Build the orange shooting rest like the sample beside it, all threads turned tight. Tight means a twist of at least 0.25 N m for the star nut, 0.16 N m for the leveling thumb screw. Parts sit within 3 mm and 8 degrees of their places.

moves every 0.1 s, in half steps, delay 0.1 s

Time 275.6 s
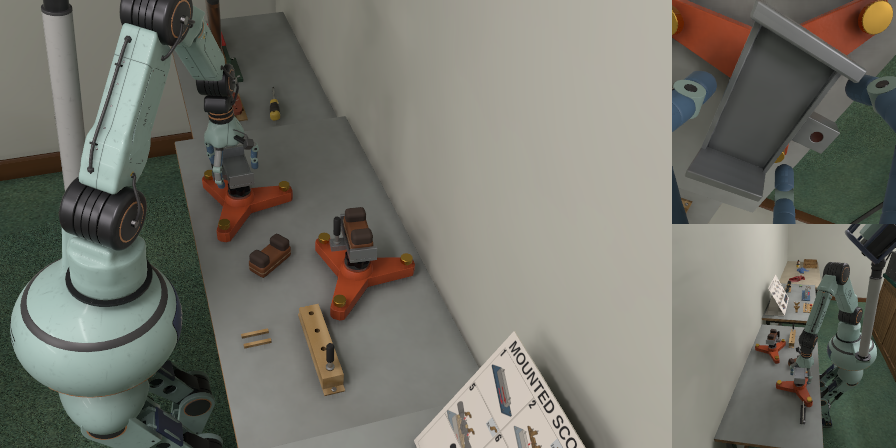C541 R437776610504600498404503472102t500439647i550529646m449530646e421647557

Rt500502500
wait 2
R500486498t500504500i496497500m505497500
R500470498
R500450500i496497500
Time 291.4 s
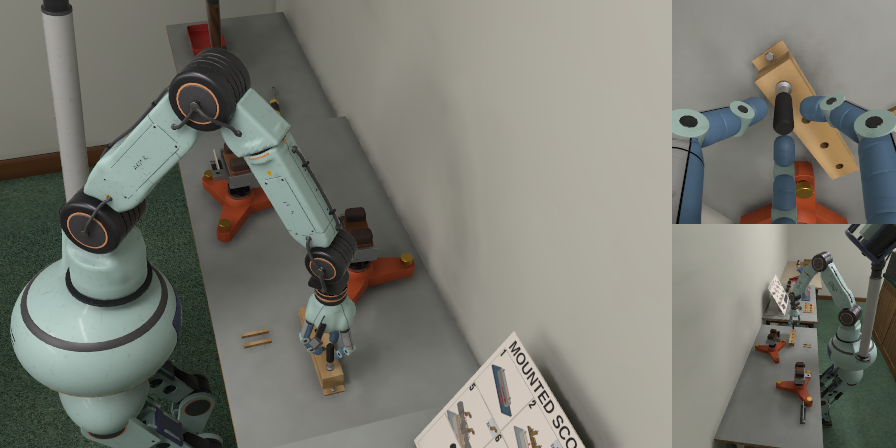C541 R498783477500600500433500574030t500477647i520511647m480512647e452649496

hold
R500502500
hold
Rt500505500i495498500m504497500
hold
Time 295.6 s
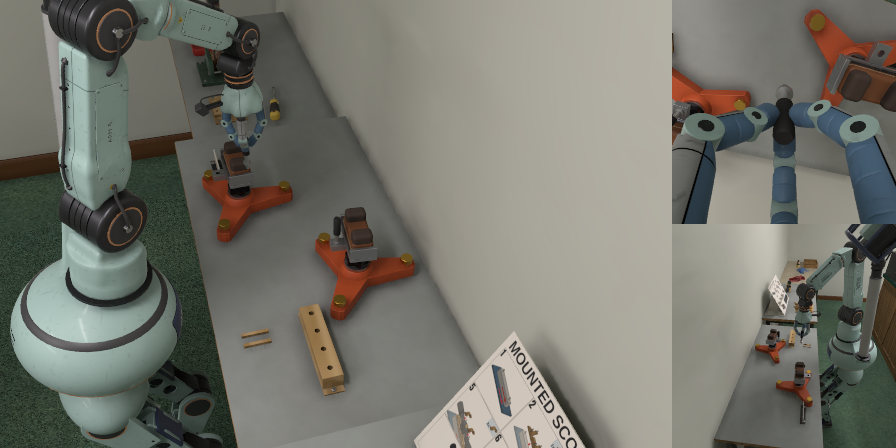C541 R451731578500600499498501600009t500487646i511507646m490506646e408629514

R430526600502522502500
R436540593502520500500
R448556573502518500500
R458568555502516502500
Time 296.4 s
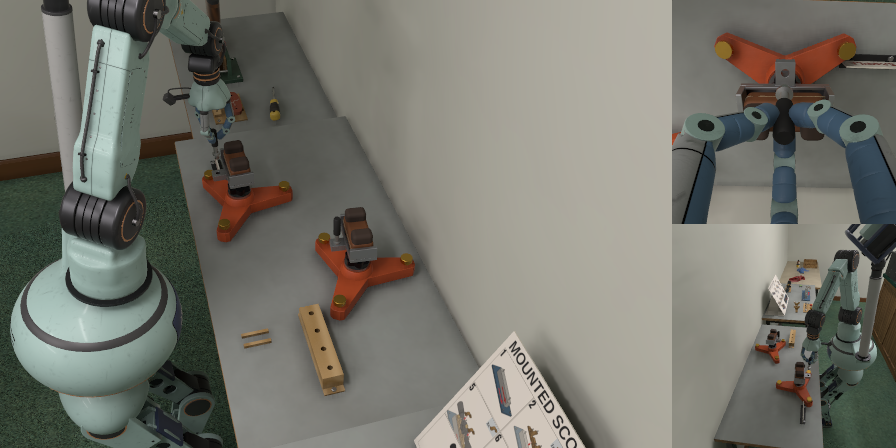C541 R430750607500600499523501597009t500487646i511507646m490506646e414636540

R500518500
R500506498t501518490i478485485m520486485
Rt501516490i480486486m518487486
hold
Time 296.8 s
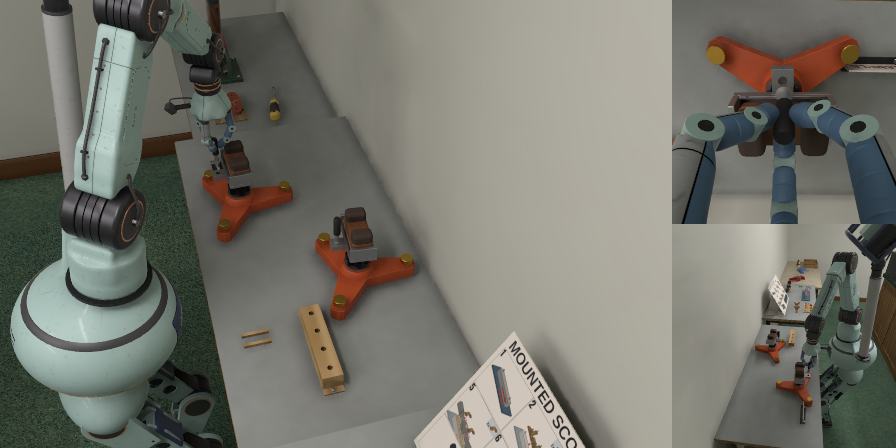C541 R430755607500600500523500597009t500487646i511507646m490506646e415637542

hold
R500504500
R500508498
R500510498
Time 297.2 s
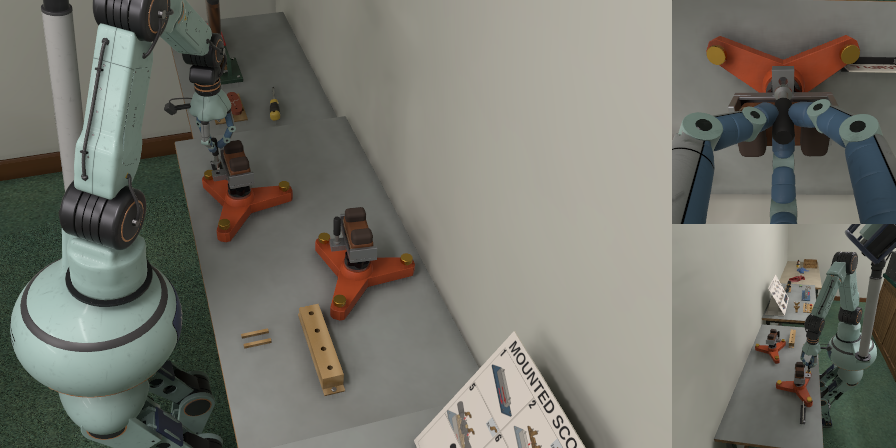C541 R430755607500600500523500597010t500486646i511506646m489506646e415637542

R500510498
R500510498
R500510500
R500510500
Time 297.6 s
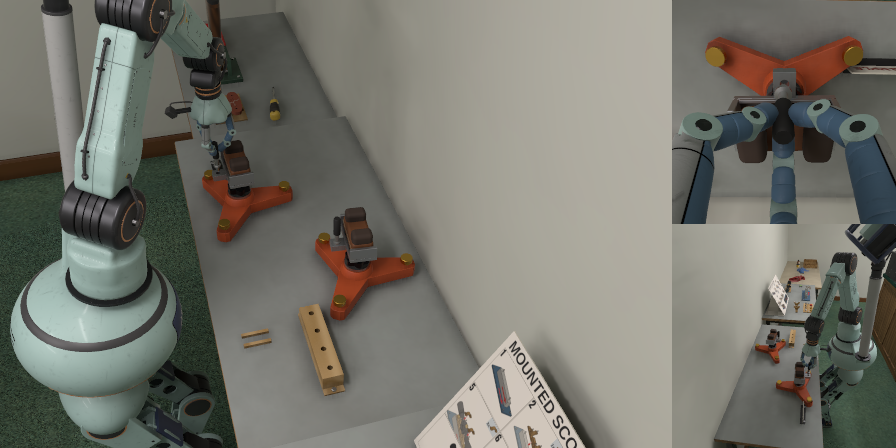C541 R430757607500600500523500597010t500486646i511506646m489506646e415638544

R498510500
R498510500
R500510500
R500512500
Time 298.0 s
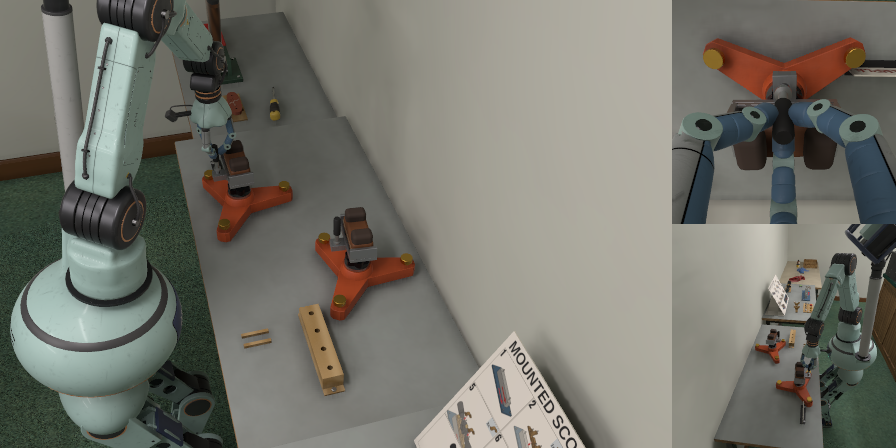C541 R430760607500600500523500597010t500486646i511506646m489506646e415638545

R500500500t501519489i478485484m521487485
Rt501521489i477484483m522486484
Rt501521489
Rt501521489
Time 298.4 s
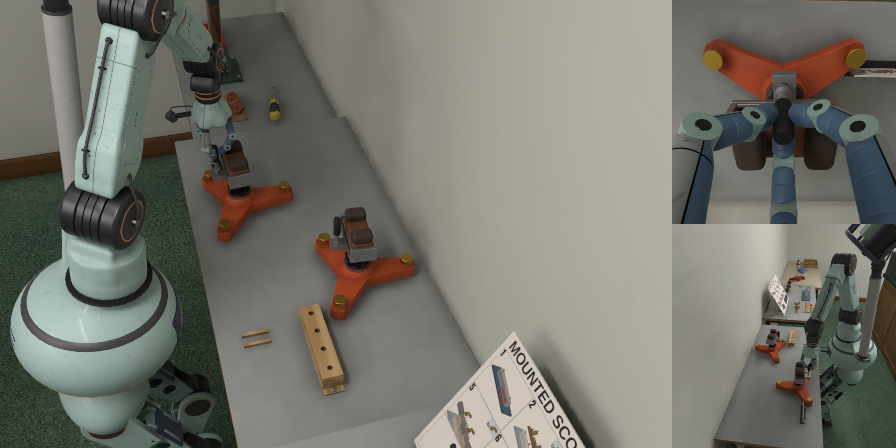C541 R430760607500600500523500597009t500486646i511506646m489506646e415638545

Rt501521488
hold
Rt501520489i478485484m521487485
R500498502t501517491i481487487m518488488
R500496502t501517491
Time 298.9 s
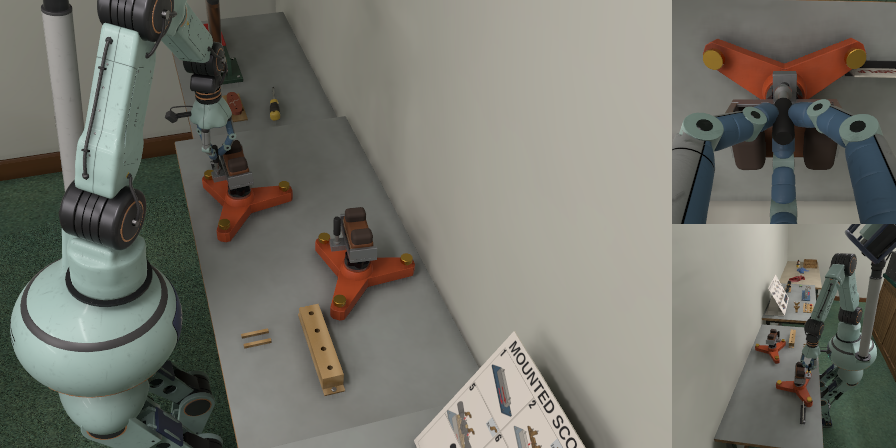C541 R430760607500600500523500597009t500486646i511506646m489506646e415638545

R500496502t501518490
R498496502
R498498502
hold
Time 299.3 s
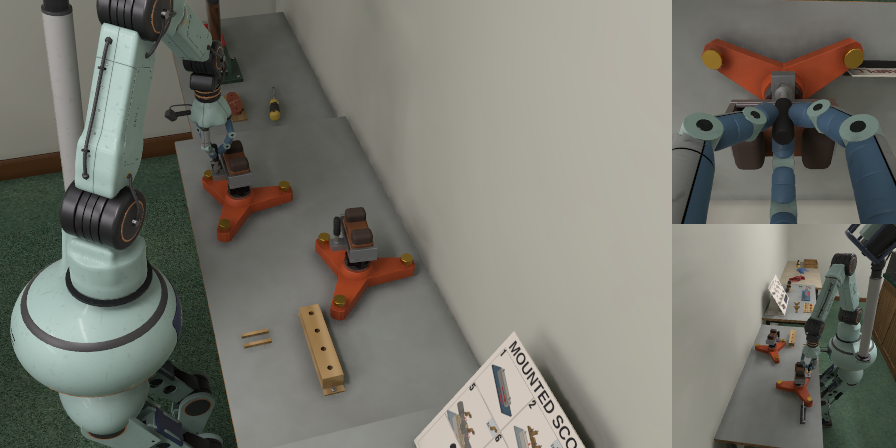C541 R429759607500600500523500597010t500486646i511506646m489506646e415638545

R500504500
R500508500
R500508500
R500508500
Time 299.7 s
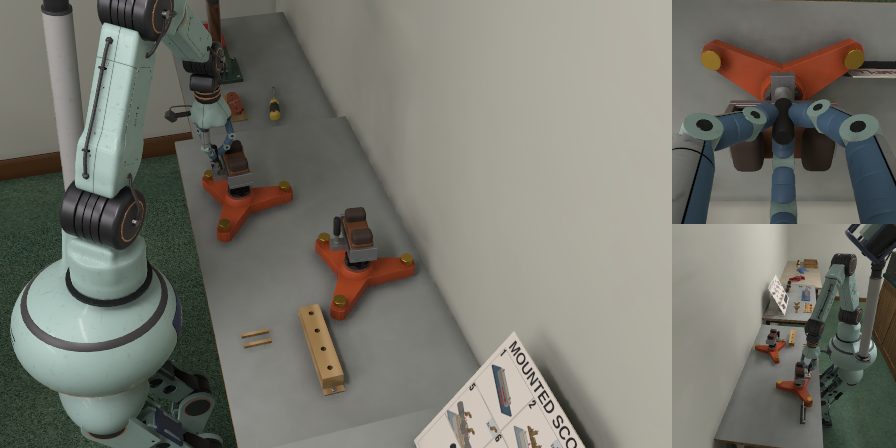C541 R429760607500600500523500597010t500486646i511506646m489506646e415639545

R500508500
R500508500
R500508500
R500508500
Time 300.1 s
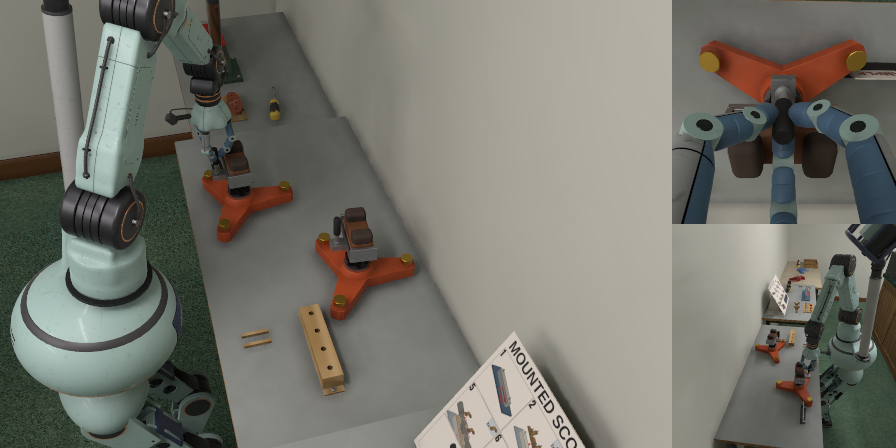C541 R429762607500600500523500597010t500486646i511506646m489506646e416639546

hold
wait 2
Rt501512494i487490492m513492492
Rt500503499i497498499m503498499
Rt500498500i501501500m499501500
